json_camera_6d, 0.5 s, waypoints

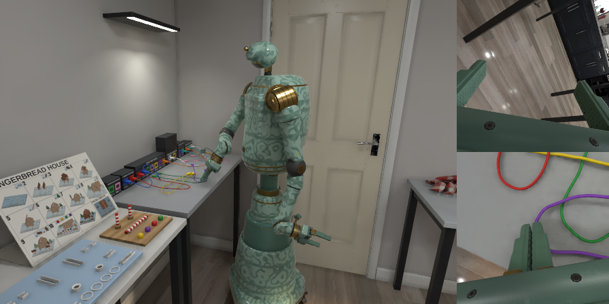R -139 150 1533, -55 83 6, -27 -24 93, 2. L 441 420 1325, 94 35 -6, 14 -52 -84, 110. Base. Camera 1437, 1 -97 -26
{"right": {"position": [-0.139, 0.150, 1.533], "rotation": [-0.789, -0.498, -0.360, -0.272, -0.243, 0.931], "gripper": 0.002}, "left": {"position": [0.441, 0.420, 1.325], "rotation": [0.323, -0.780, 0.535, 0.144, -0.519, -0.843], "gripper": 0.110}, "base": [0.000, 0.000, 0.000]}

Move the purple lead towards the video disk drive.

{"right": {"position": [-0.139, 0.150, 1.533], "rotation": [-0.790, -0.496, -0.361, -0.273, -0.242, 0.931], "gripper": 0.022}, "left": {"position": [0.441, 0.419, 1.325], "rotation": [0.323, -0.780, 0.536, 0.144, -0.519, -0.843], "gripper": 0.110}, "base": [0.000, 0.000, 0.000]}
